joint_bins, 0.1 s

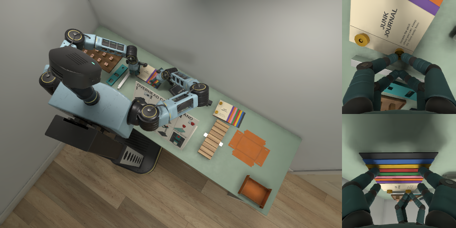R joints 73 43 -113 95 -84 25 54, 453 -74 790, 12 56 -82, -98 21 0, 70, tips 18 -43 131, 19 43 131, -19 46 132, -19 -46 131. L joints 82 20 -115 87 -98 67 -99, 446 82 800, -2 8 -100, -98 -18 0, 4, tips 20 11 128, 19 -9 128, -19 -6 129, -19 5 129. Torso joints 727. Base. Camera -109 -419 2009, 27 12 -95, 35 -94 -2

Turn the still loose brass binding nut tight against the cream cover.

128 129 128 129 127 128 129 193 128 128 128 128 129 128 128 128 128 128 128 128 129 128 128 129 128 129 129 116 128 131 128 128 124 128 128 125 128 128 131 128 128 128 128 128
